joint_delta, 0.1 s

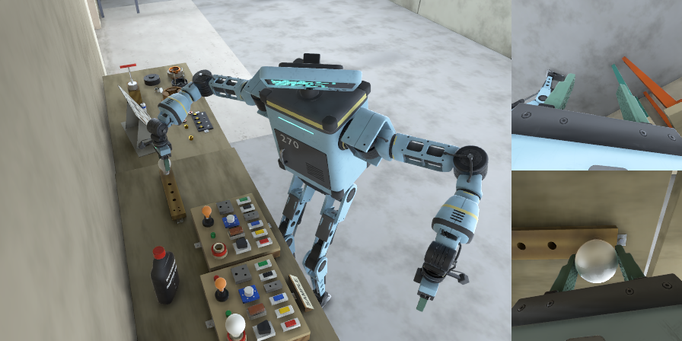R joints 78 84 -82 90 -93 70 -160, 384 -579 78, 0 0 -100, -25 -97 0, 58. L joints 66 107 -80 100 96 -60 96, 249 646 107, 0 1 -100, 97 24 0, 68. Torso joints 478. Base. Camera 1151 802 1258, -55 -55 -63, -70 72 -2

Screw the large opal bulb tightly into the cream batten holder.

R522512524529500548506496 L500500500499500500499500 B500500500
